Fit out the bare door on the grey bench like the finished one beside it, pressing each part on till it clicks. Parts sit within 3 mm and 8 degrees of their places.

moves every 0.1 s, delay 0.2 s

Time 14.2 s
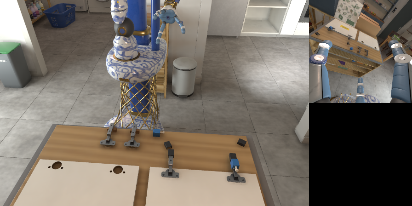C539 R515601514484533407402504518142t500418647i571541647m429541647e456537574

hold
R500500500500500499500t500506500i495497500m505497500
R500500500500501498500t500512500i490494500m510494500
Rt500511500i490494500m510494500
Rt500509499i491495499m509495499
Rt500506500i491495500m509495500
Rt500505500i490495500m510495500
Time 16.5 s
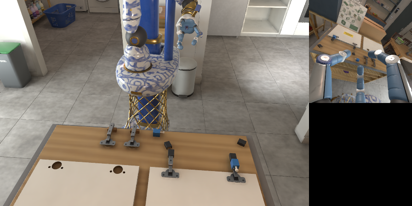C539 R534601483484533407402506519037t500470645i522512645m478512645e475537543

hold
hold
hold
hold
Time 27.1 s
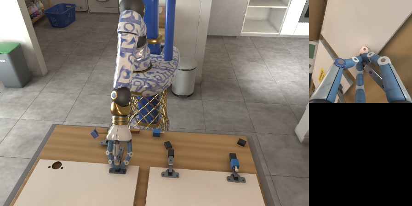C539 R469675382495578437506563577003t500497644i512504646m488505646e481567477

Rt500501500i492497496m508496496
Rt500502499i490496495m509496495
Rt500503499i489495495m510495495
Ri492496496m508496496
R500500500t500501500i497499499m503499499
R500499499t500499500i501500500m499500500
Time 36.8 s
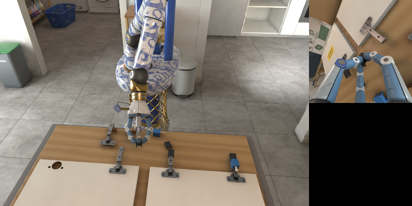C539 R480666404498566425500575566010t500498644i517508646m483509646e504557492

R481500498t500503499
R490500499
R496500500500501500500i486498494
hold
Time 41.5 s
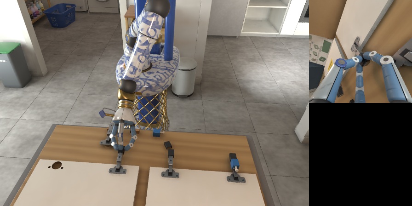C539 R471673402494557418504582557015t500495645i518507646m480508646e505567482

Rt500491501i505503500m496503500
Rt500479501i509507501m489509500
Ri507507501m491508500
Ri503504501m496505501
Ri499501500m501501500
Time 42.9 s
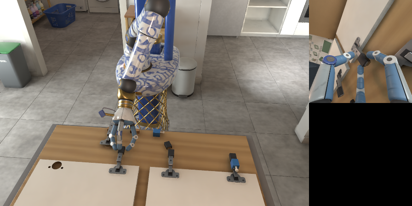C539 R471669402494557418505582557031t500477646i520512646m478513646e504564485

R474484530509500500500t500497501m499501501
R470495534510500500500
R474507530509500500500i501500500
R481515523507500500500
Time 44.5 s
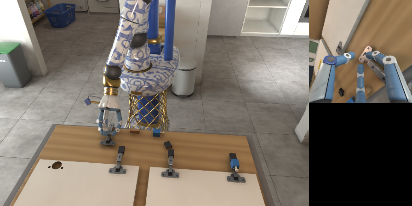C539 R454673418494572430504570571029t500478647i519511647m480512646e490557488

R500509497t500505500i496497500m504497500
R500506498t500505500i496497500m504497500
Rt500505500i495498500m504498500
Rt500505500i495498500m504498500
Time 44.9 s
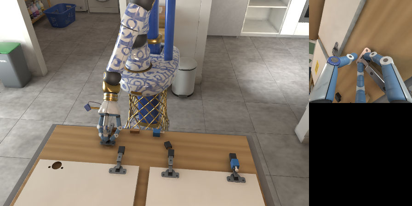C539 R454677417494572430504570571017t500484647i515508647m485508646e491561484

Rt500505500i495498500m505498500
Rt500505500i499500500m501501500
Rt500505499i500501499
Rt500505500m500501499
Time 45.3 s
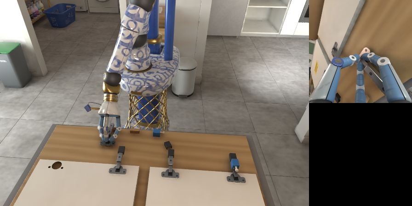C539 R454677417494572430504570571009t500490647i512506648m487506647e491561484

Rt500502499i494497498m505498498
Rt500504497i488494495m511495495
Rt500508494i483491491m516491491
Rt500509494i482491489m518491490
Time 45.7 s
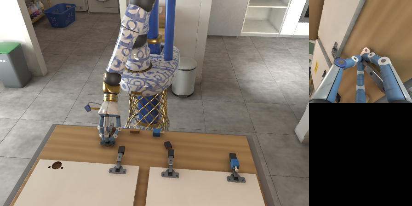C539 R454677417494572430504570571004t500495645i511505647m488505646e491561483

Ri482492489
Rm518493490
Ri482494489
Rt500506497i481494489m518494490
R500498500
R500491500
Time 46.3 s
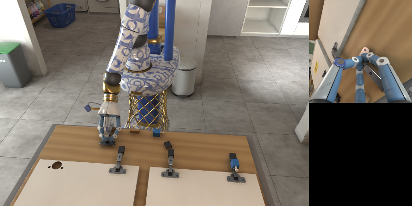C539 R454677417494572430504570571002t500497644i511503646m488504646e491561483

R497483498
R486479491501500500500
R473479482
R463486476501500500500
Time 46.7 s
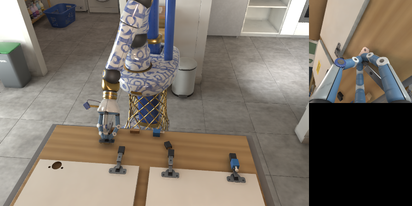C539 R452671415494572431504570572002t500497644i511504646m488504646e488557487

R458493473501500500500
R456497471501500500500
R456498471501500500500
R457499472501500500500t500505497i480495489m519494489
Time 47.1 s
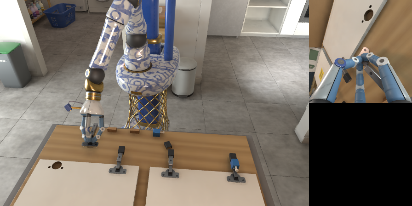C539 R435667404494573432504568573002t500497644i511504646m488504646e476559484

R458500472501500500500
R463501475
R470502479500500500500
R480505486500500500500
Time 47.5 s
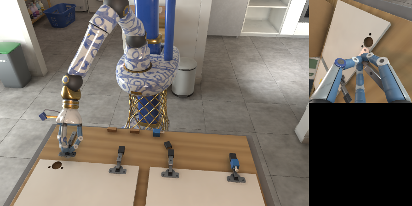C539 R418667392494574433504567574002t500497644i511504646m488504646e465567478

R489506492
R495504497
Rt500504498m520495489
hold
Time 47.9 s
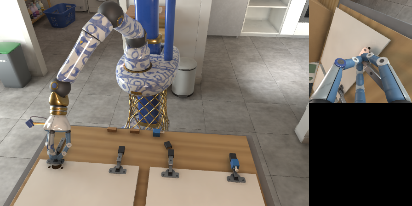C539 R411669388494574433504567574002t500497644i511504646m488504646e461572475

R501500500
Ri480495488
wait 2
R500501499500501500500t500503498
R499502499500502499500i479495488
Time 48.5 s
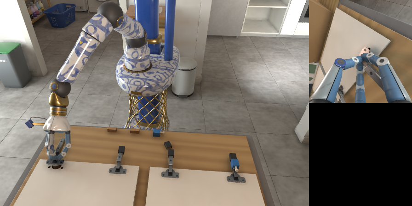C539 R412670388494574433504567574002t500497644i511504646m489505646e461572475

R499503498500502499500
R499503499500502499500t500503499
R500504499
R500504499500501500500
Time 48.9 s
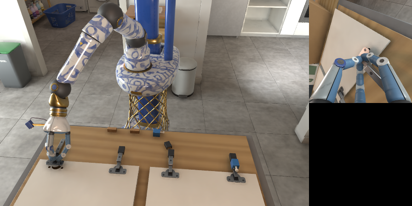C539 R411671387493574433507567574002t500497644i511504646m489505646e461573474

R500504499
R500504500
R500505501m521495488
R500506501t500502499
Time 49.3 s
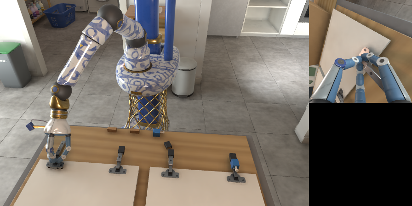C539 R411673387492574433508567574002t500497644i511504646m489505646e461574473

R500505500
R500504500
R500502500
hold
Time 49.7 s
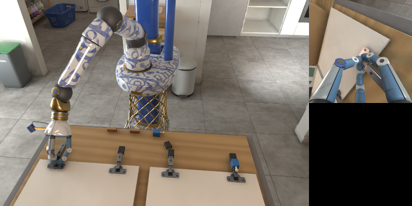C539 R411675387492574433508567574002t500497644i511504646m489505646e461576473

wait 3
R500505501
R500510502
R500515502
R500519502
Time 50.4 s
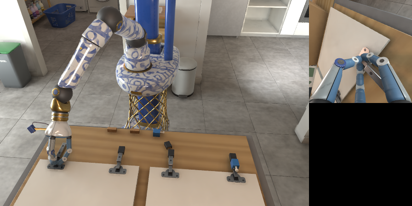C539 R411676387492574433508567573002t500496644i511503646m489504646e460576472

R500522502t500510495i482494490m517494491
R500523502
R500523501t500510496i484497492m515498493
R500522500t500506498i490501496m510502496
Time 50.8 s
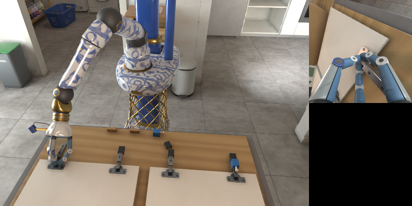C539 R411677388492572431507569572004t500492645i511499645m488500645e460577472

R500516499t500505499i492503497m508503498
R500510498
R500505497
R500502497
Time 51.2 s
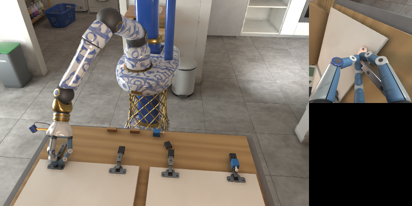C539 R411677388492573432508569572006t500491645i512499646m488500645e460576472

R500500498
R500499498
Rt500503499i489498495m510498495
R500500499501500500500i488496494m511496494
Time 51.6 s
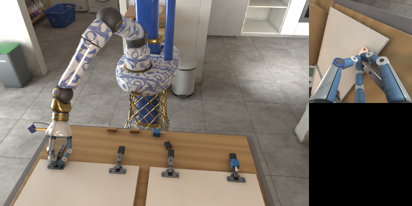C539 R411676387492574433508567573004t500494645i512502646m488503646e460576473

Rt500503498i487495493m512495493
Rt500504498i486494492m513494493
Rt500503499i489496495m510496495
Rt500501500i496499499m504499499
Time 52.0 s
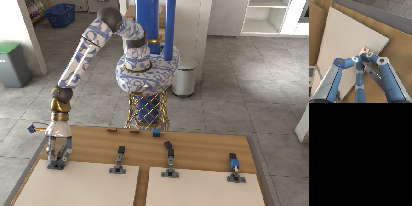C539 R411676387492575434508567574003t500495644i512503646m488503646e460576473

R500499500t500499500i501500500m499500500
R500498500t500498500i501501500m499501500
R500498499t500497500i501501499m499501499
R500498500t500497500i502501499m498501499
R500499500t500492501i504503500m496503500
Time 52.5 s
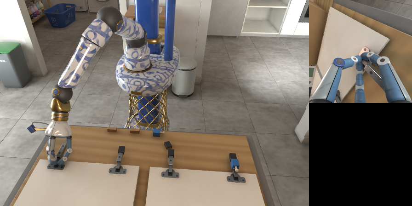C539 R411675387492574434508567574007t500493644i514504647m487504646e461575473

R500499500t500489501i506506500m495505500
Rt500490502i503505501m497504501
Rt500494501i501503500m498503500
Rt500497501
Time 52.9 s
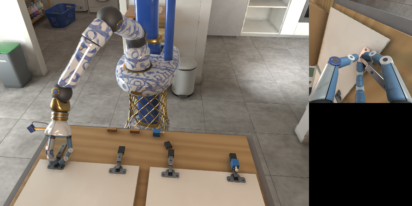C539 R411675387492575434508567574022t500482646i518509647m482509646e461575473

Ri500501500m500501500
hold
R500499500t500497500i502502500m498502500
R500491501t500491500i507505500m493505500
R502481502500499500500t500488500i510506500m490506500
R512473506502493501500
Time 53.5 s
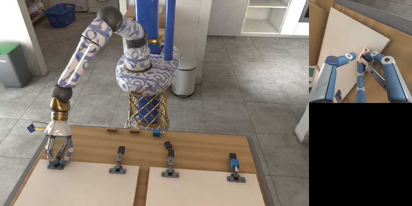C539 R411672387492575434508567574034t500474647i521512647m478512646e461574473

R524470510505487501500
R534478515506484501500
R539488518506483501500
R540496518505482501500
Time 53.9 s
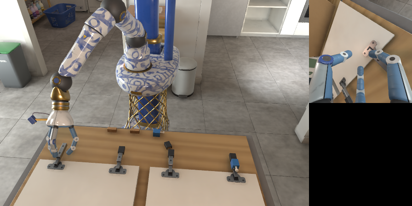C539 R420663391500578437495563578048t500468647i528516647m472516646e466566479

R539499517505481501500
R537500516505481500500
R536501516504481500500
R535500516503481500500
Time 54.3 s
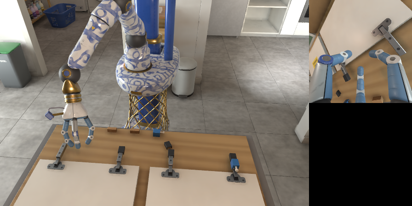C539 R438661399516582445471557577049t500468647i528516647m472516646e470561483

R535500515503481499500
R534500515502481499500e507497503
R533501514502481499500
R534500514501481498500
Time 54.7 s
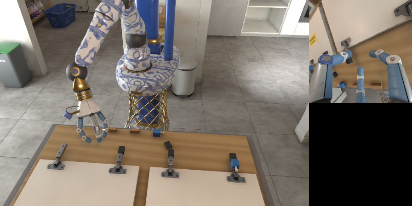C539 R453662406530584454451554568049t500468647i528516647m472516646e472558486

R533500515501482498500
R533500515500482497500
R534500515500481497500
R534500515500481497500
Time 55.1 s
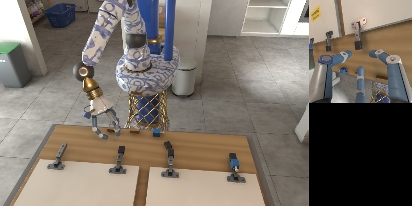C539 R466662412541583463437555555049t500468647i528516647m472516646e474556487

R535500515499482497500
R536500516498482496500
R537500516498482495500
R539502517498482495500
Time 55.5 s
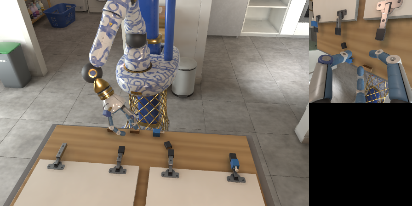C539 R481662419553581475427559536049t500468647i528516647m472516646e475556488

R540505517498483495500
R536511516497485495500
R528516513497487495500
R516517507498491497500
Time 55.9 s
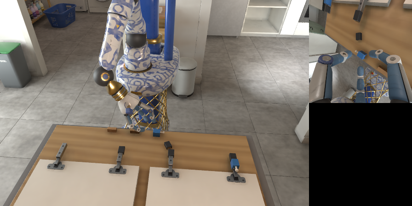C539 R498664427563577486425564515049t500468647i528516647m472516646e477556487

R506515503499495498500
R501509501
hold
hold
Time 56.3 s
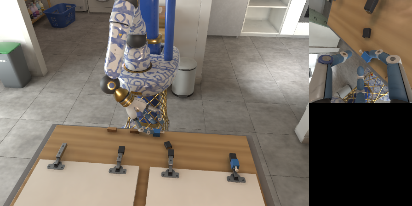C539 R502670429567574491426567507049t500468647i528516647m472516646e477560483

hold
hold
R503506499t500505500i496497500m504498500
R505513498
R505515499501500500500t500505500i496498500m504498500
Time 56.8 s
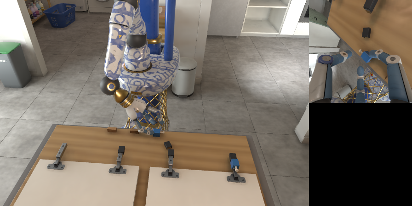C539 R502671429567574491426567507047t500469647i527516647m473516646e477561483

R504512500t500505500i495498500m504498500
R502508500t500505500i495498500m504498500
R501506499t500505500i496497500m504498500
Rt500505500i496497500m504498500
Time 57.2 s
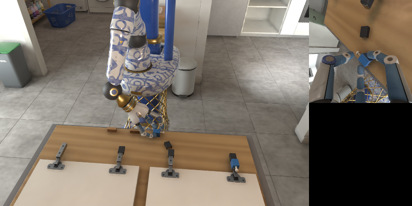C539 R504677428567574491426567508033t500476647i521512647m478513646e477564480

Rt500505500i496497500m504498500
Rt500505500i495498500m504497500
Rt500505500i495498500m504497500
Rt500505500i500500499m499500500
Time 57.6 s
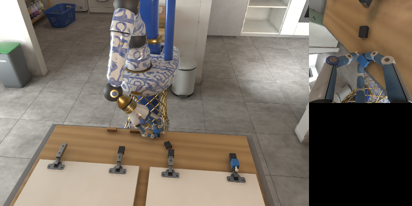C539 R504677428567574491426567508023t500483647i518510647m481510647e477564479

Rt500505500i500501499m500501499
Rt500505500m500501499
Rt500505500
Rt500505500
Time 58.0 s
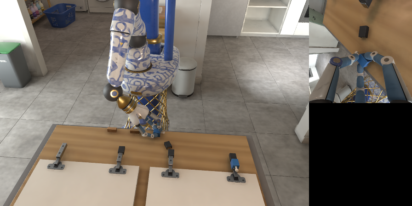C539 R504677428567574491426567508020t500489647i518510647m480511647e477564479

Rt500505500
hold
Rt500503497i494496497m506497497
Rt500504497i492495497m508496497
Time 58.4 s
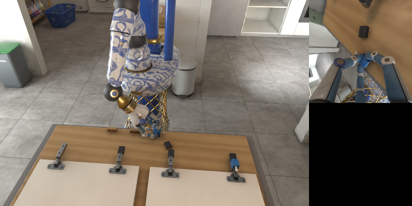C539 R504677428567574491426567508018t500493647i518511647m480511647e477564479

Rt500505497i491495497m509495497
Rt500505498i491496497m509496497
Rt500506497i490496495m510496496
R500499500i489495495m511495496
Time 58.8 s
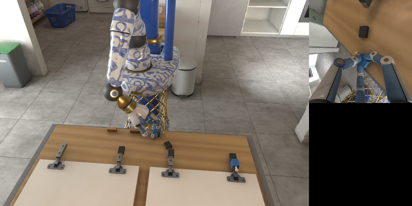C539 R504677428567574491426567508014t500494646i517509646m482509646e477564479

R500492500t500507497i487495494m512495495
R500482500499501501500t500507497m513495494
R497472498497506504500t500507496i485494493m515494493
R493468494495510508500
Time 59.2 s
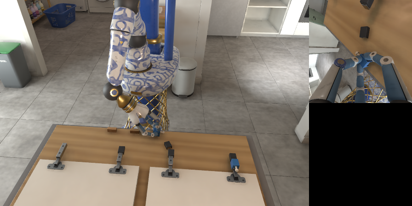C539 R504674428566574490426567508012t500496645i516508646m482509646e477562481

R488472488494512509500
R484479484493513510500t500505497
R481487481493513510500
R480492480492513510500i484495493
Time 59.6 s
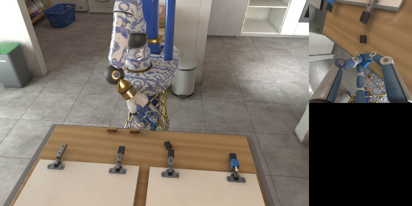C539 R498662422552581471420557517012t500496645i516508646m482509646e480552493

R480497480492513509500i484495492e506496507
R480499480492513509500m516495492
R480500480491514509500
R480500479491514509500
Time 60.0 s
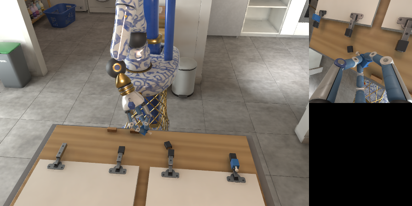C539 R491660414537582456417550524012t500496645i516509646m482509646e482550496

R480500479491514509500i485496493m515496493
R479500479491513509500t500504498
R478502479491513509500i484496492m516496493e520507491
R477503478491514508500e539514486
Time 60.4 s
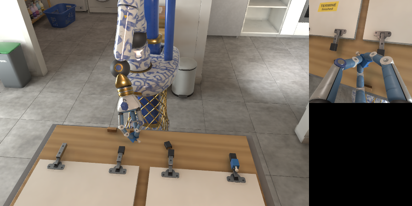C539 R482660404517578440417544535012t500496645i516509646m482509646e482550496

R479502477491512508500e550520484
R481501478492510507500e547523485
R486502484494507505500e536521487
R492505490496505502500t500503498e523517490
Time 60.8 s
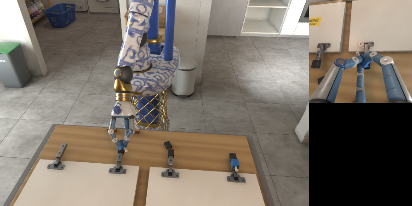C539 R472662395497571430420540545012t500496645i516509646m482509646e499557490

R496503495497508495500e515511494
R499501498498514487500t500503499e510506497
R499500500498521479500
R500501500497527473500
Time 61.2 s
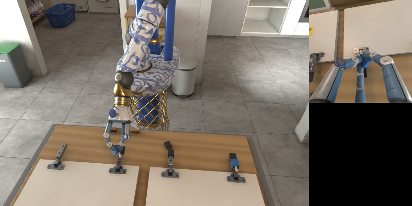C539 R470663393494570429433550555012t500496645i516509646m482509646e505562487

R500500500497530470500i483496492
R501500500497528471500
R500499500497523476500
R500500500498518481500t500502499
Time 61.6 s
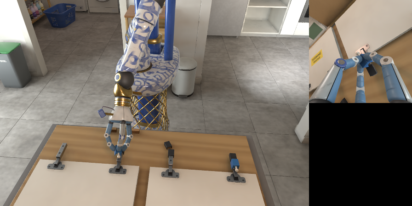C539 R470663393494569428486571569012t500496645i516509646m482509646e499559487

R500499500499510490500
R500500500500503496500i483497492
hold
Rm517496492
